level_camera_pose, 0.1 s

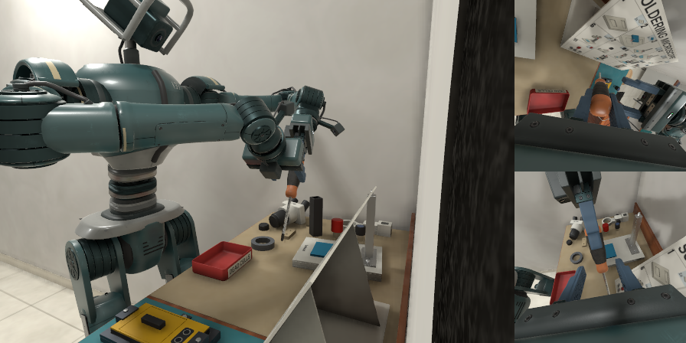R 64 133 661, 34 59 74, 91 -1 -41, 54. L 88 129 720, -25 79 -56, -21 -61 -77, 29. Base. Camera 418, 0 18 98, 100 2 0
R516533415534559574591499459054 L522532430475579444479439423029 B500500500

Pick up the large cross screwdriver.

R515531413533559574591499459054 L523534436478584450479446419001
